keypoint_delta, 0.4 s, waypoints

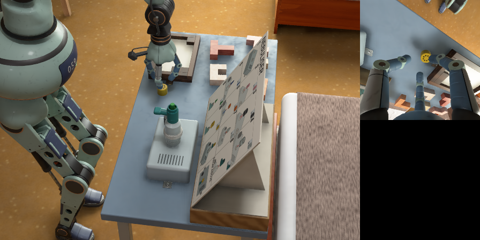R -68 1162 1388, -1 100 0, 16 0 99, 44, tips 0 -30 147, 26 15 147, -26 15 147. Base. Camera 1237, -1 69 72, 100 1 0

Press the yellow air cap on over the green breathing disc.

R497523518505500495497500505t500500501i500500500m500500500
